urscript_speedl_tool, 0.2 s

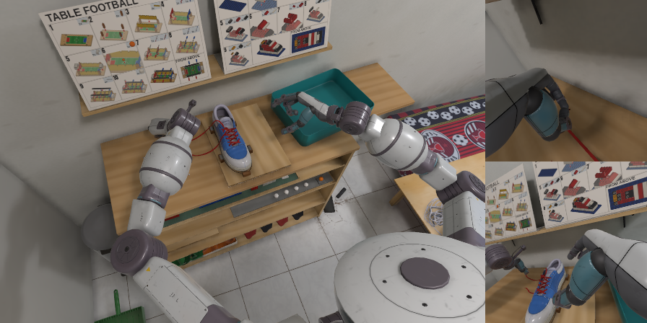R 138 826 724, -79 60 -8, -30 -27 92, 58, tips 22 6 153, 22 115 155, 8 54 93. L -309 996 772, -1 96 28, 98 7 -18, 0, tips 24 -49 133, 28 -64 136, 9 -56 79. Base. Camera 1826, 0 84 54, 100 0 0

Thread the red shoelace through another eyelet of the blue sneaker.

speedl(in_tool([-0.004, -0.037, -0.049, 0.59, 0.21, -0.10]), a=5) # right
rq_move(159) # right
set_thumb([0.000, 0.027, -0.030]) # right
set_index([-0.005, -0.038, 0.001]) # right
set_middle([0.000, 0.000, 0.000]) # right
speedl(in_tool([-0.132, -0.054, -0.126, 0.00, 0.51, -0.03]), a=5) # left
rq_move(255) # left
set_thumb([0.000, -0.005, -0.005]) # left
set_index([0.001, 0.006, -0.005]) # left
set_middle([0.000, 0.000, 0.000]) # left
set_base([0.000, 0.000, 0.00])
